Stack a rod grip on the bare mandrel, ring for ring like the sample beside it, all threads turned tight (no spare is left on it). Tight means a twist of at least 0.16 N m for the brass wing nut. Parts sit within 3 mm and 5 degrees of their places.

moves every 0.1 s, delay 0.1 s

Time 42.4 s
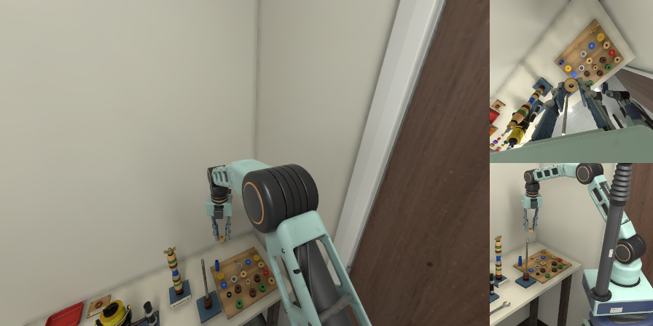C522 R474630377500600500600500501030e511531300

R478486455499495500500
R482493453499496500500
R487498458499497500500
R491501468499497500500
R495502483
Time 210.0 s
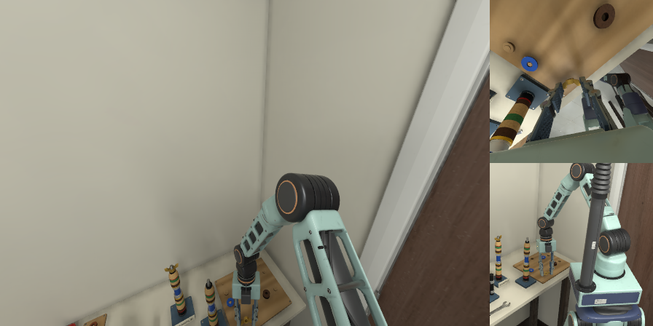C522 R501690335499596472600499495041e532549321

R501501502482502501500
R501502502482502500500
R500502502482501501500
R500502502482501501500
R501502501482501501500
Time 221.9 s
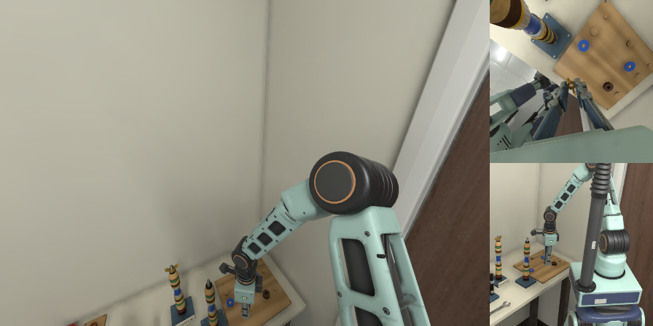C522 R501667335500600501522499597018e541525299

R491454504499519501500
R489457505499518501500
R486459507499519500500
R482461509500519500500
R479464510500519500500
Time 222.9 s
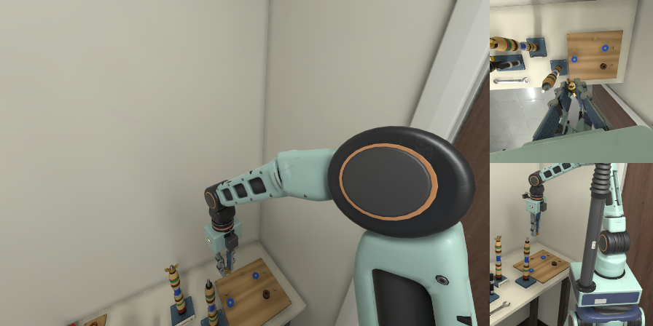C522 R481628344500600500581500558018e534517286

R472490495500518500500
R477496490500515501500
R484500488501512501500
R492501492
R497500497500502500500
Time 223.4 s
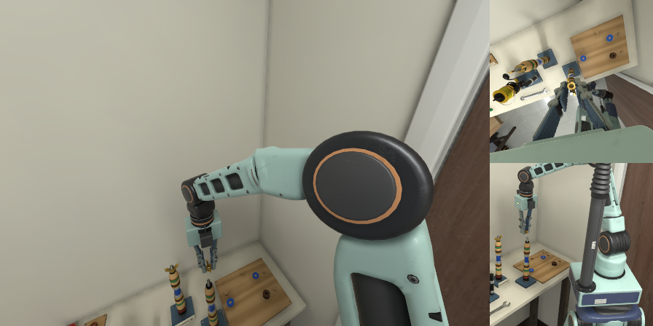C522 R469624340500600500594500534018e528518285

hold
hold
hold
hold
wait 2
R502501494
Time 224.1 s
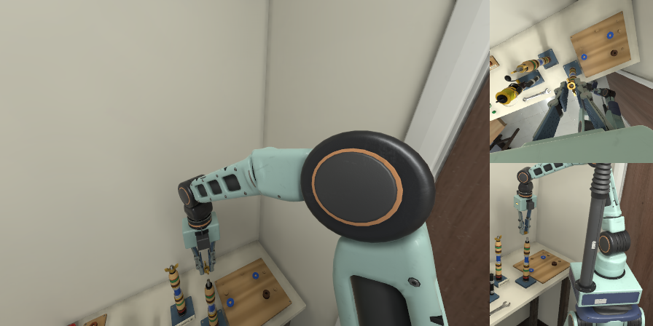C522 R469624340500600500594500533018e528518285

R504502488
R505502485
R504501487
R503501492
hold
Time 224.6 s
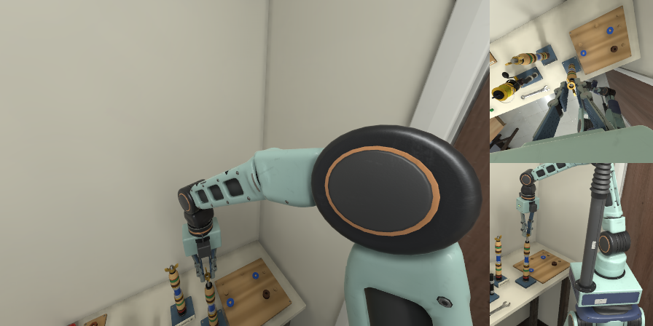C522 R471625334500600501594500533018e529515280

R500500500
hold
hold
R500502500
R500504500
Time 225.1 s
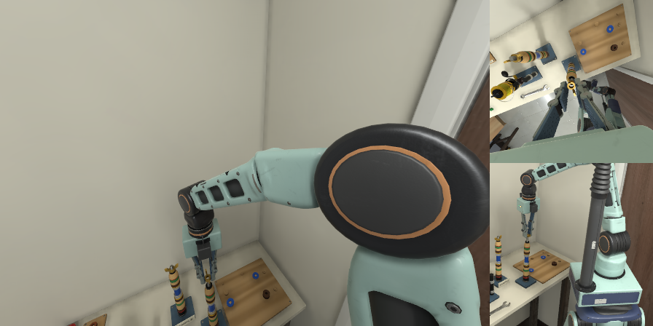C522 R471625334500600500594500533018e529515281

R500506500
R500506500
R500505500
hold
R500501500
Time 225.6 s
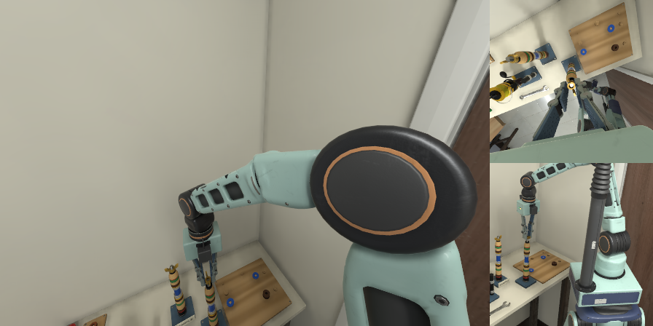C522 R471628334500600500594500533018e529516282

hold
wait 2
R500502500
R500504500
R500506500
R500506500
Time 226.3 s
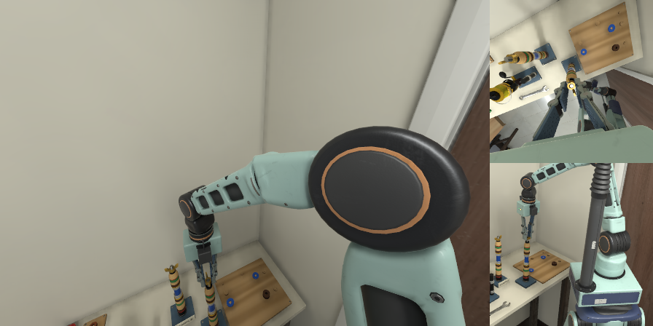C522 R471629334500600500594500533018e529516283

R500506500e502502506
R500500500e500500500
hold
hold
hold
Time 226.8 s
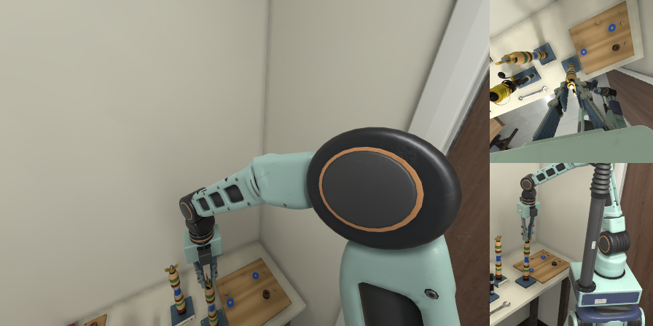C522 R471630334500600500594500533018e529516283

hold
hold
R499500500500523500500
R499500500500546500500
R499500500500554501500
R499500500500554501500
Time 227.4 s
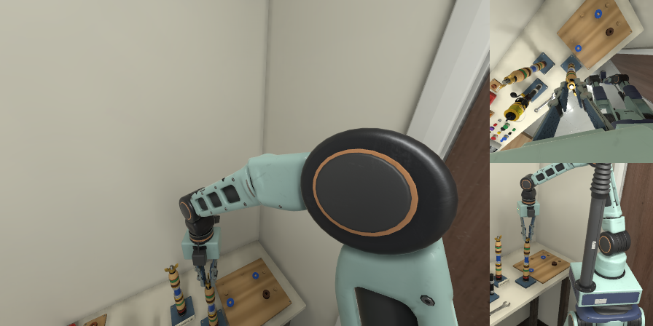C522 R471630334500600500598500480018e526516281

R499500500500555501500
R499500500500555500500
R498500500500554500500
R498499500500550501500
R498499500501531501500
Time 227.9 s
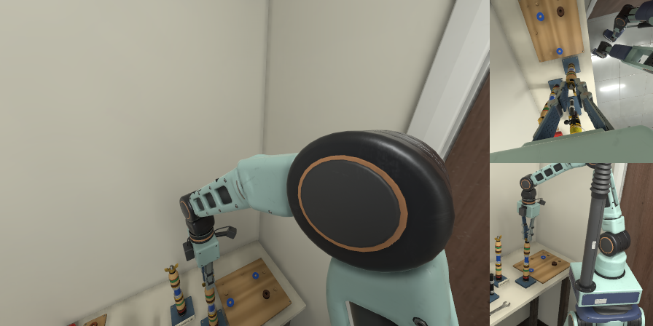C522 R471631334500600499535499406018e522515278

hold
hold
R498499500500500501500
hold
R500500500500500500500
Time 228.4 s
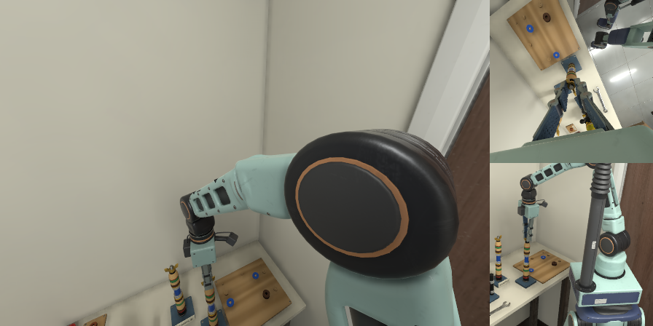C522 R471631334500600500525500403018e522515278

hold
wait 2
R500500500500499500510
hold
hold
R500500500
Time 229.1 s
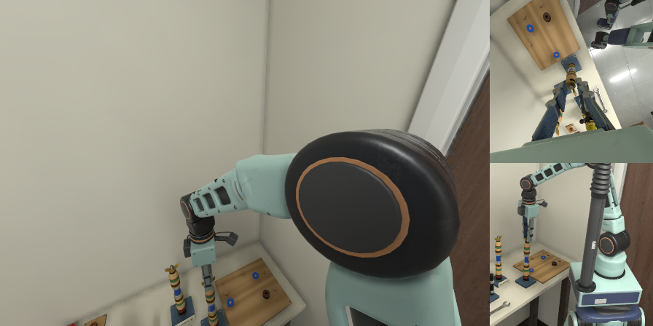C522 R472631334500600500526500403028e522515278

hold
R499494500
R498488500
R497486504
R497489509500500500482
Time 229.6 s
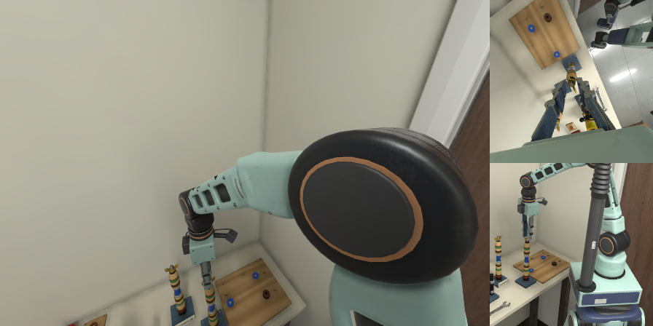C522 R471626334500600500526500403028e523515277

R495494514
R495499516
R496500512
hold
hold
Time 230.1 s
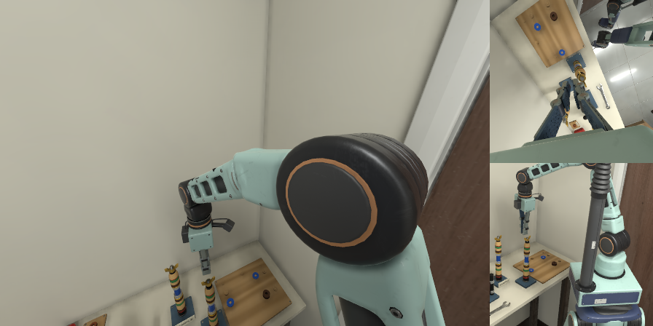C522 R469625340500600500526500403010e521517281

R500500499500500500491
hold
hold
hold
R500501500
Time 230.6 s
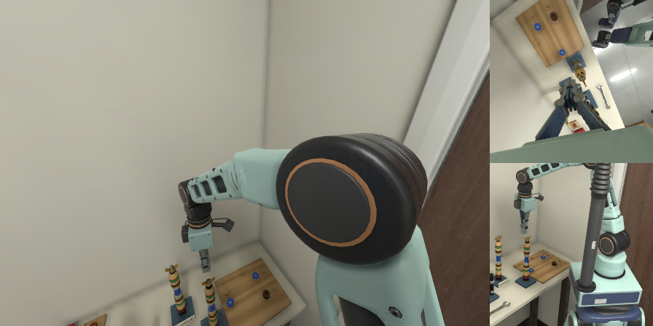C522 R469625340500600500526500403000e521517281

R500508500
R500515500
R500513500
R500506500
hold
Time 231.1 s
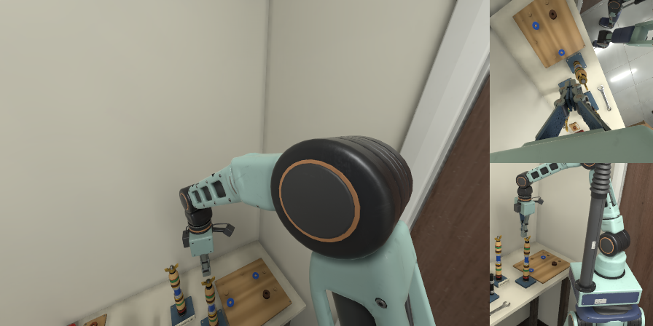C522 R469630340500600500526500403000e520518282

hold
R510500501500495500500
R520500500500489500500
R521499493500487500500
R516500484500487500500
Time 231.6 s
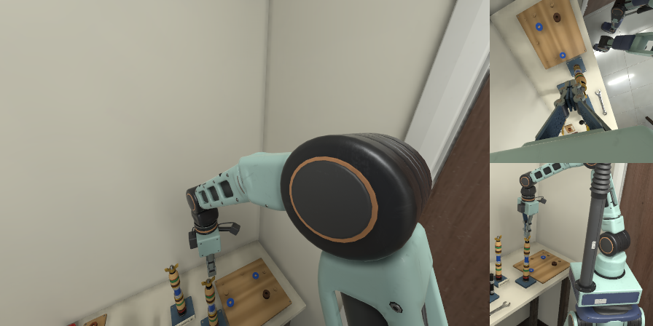C522 R475630339500600500538500408000e523516280

R510500478500487500500
R506500475500487500500
R495500479500490500500
R485500484500494499500
R478501489499497499500
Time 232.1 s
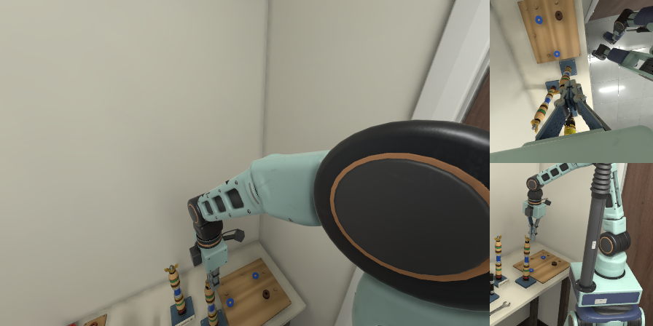C522 R475630329500600501556501417000e526513273

R475500494
R479500506
R484500515
R488501521
R493501524
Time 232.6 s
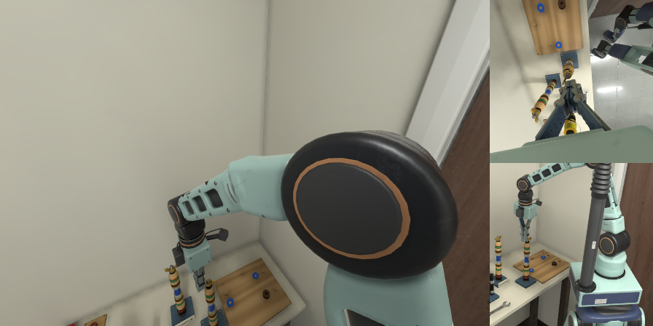C522 R465630332501600500556500417000e521516280

R504500521
R515500517
R521500512
R523500507
R520500497
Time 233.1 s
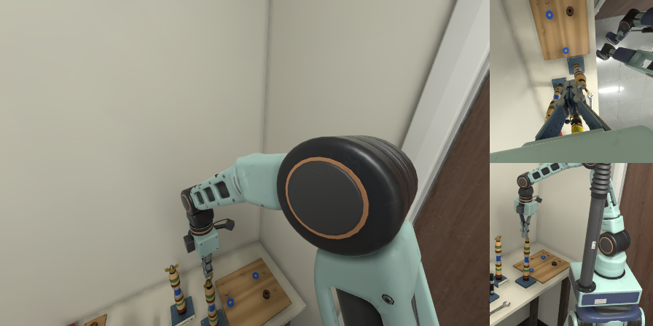C522 R472630340500600500556500417000e523517282

R517500486
R514500480
R509500477
R497500478
R486501482
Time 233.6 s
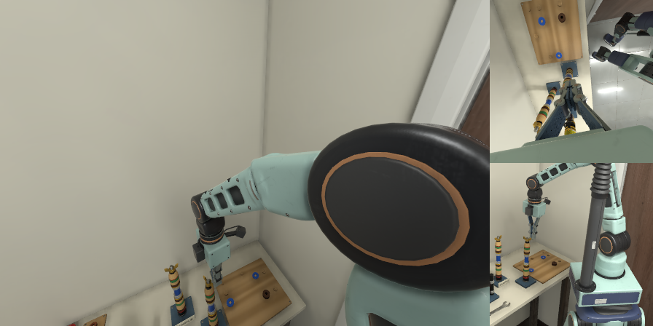C522 R477630331500600500556500417000e526513274

R480501487
R477500491
R478500502
R482500513
R486500520
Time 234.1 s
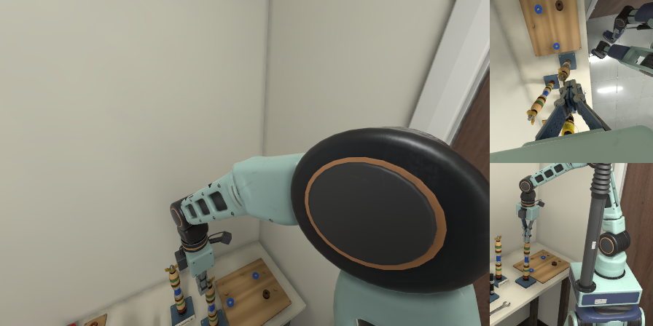C522 R467630329501600500556499417000e521515278

R490500523
R501501521
R512500519
R519500515
R522500510
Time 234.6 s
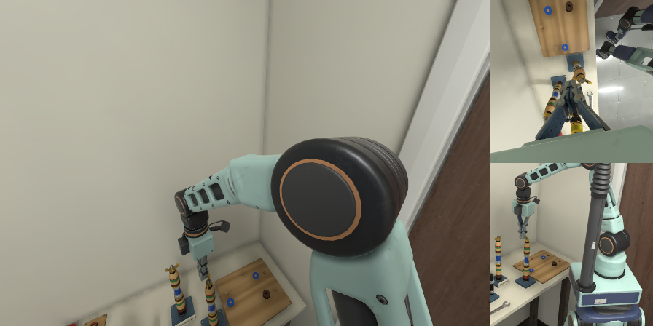C522 R469630340500600500556500417000e521518283

R522500499
R519500488
R515501481
R512501478
R500500478
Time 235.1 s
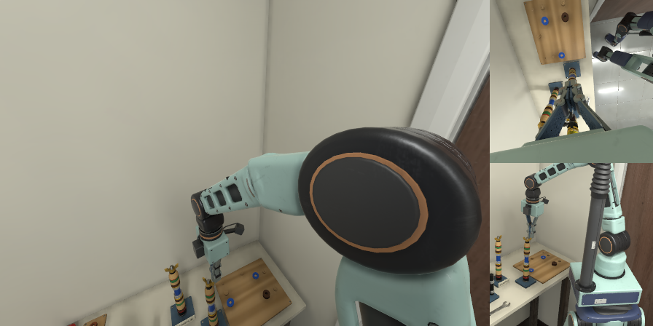C522 R478631335500600500556500417000e525515278

R489500481
R481500484
R478500488
R478500499
R480501511
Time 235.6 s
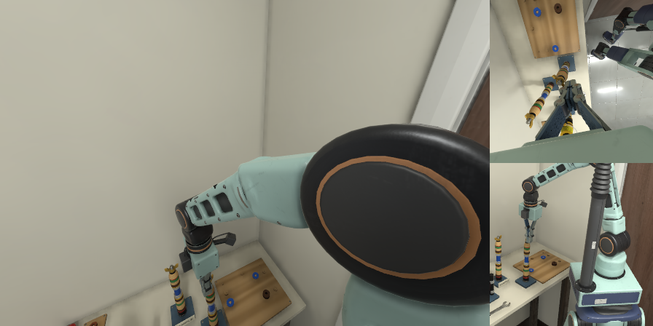C522 R469631328501600500556500417000e523514275

R483500518
R488500521
R499500522
R510500520
R517500517e509501506
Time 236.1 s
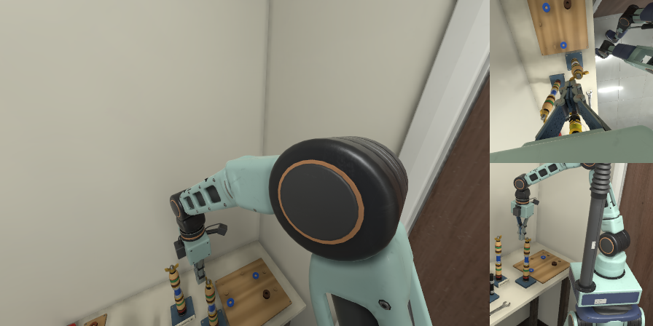C522 R466631337501600499556499417000e520518283

R521500513
R522501502
R520500490
R517500483
R514500480
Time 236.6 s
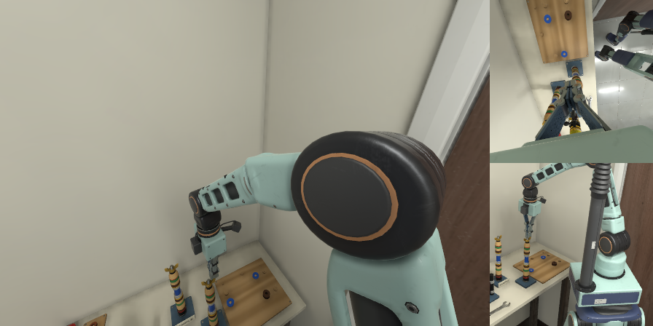C522 R477631337500600500556500417000e526515279

R504500478
R492500479
R483501482
R479501485
R477500497
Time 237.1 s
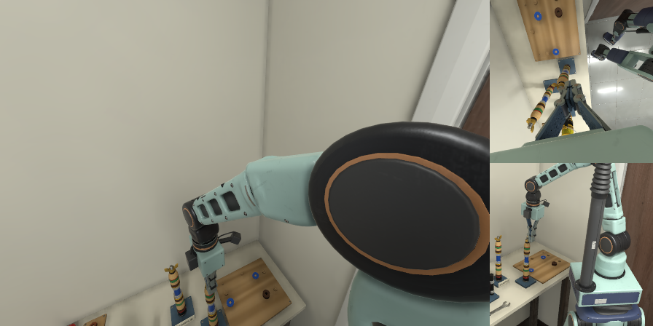C522 R472631327500600500556500417000e525514274

R479500508
R483500516
R486500519
R495501522
R505501522
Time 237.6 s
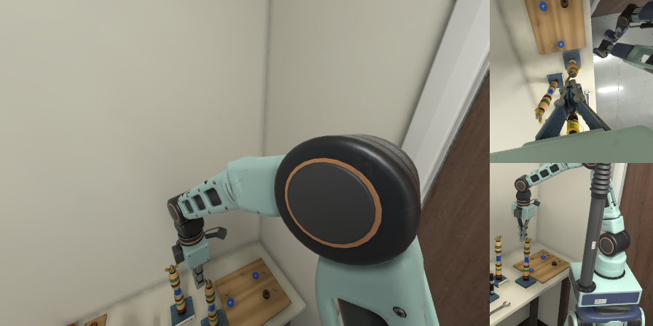C522 R465631335501600500556499417000e520518282

R510500516
R511499512
R510499510
hold
hold
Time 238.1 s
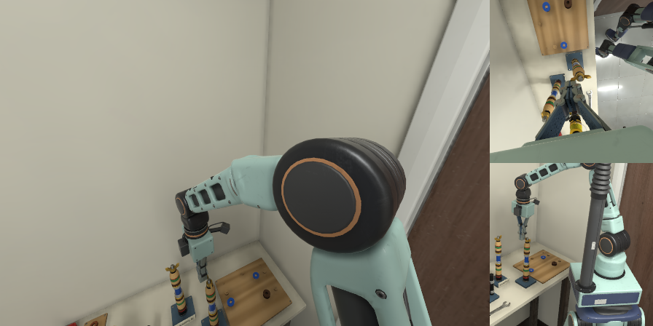C522 R466631338499600498556499417000e522518285

hold
hold
R503498506
R498495504
R497486503
R499477500501499500540
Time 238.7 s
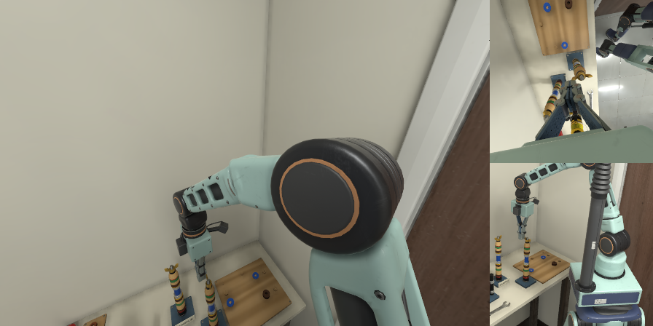C522 R465629338500600499556500417000e521518283

R500467499501499500540
R500461499501500500540
R500466499500500499540
R500476499499500499529
R499488500
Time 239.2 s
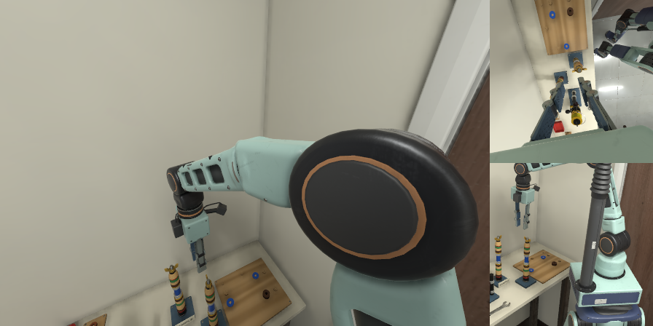C522 R465611338500600500556500417049e523515277

R500497500500500500500
hold
hold
hold
hold
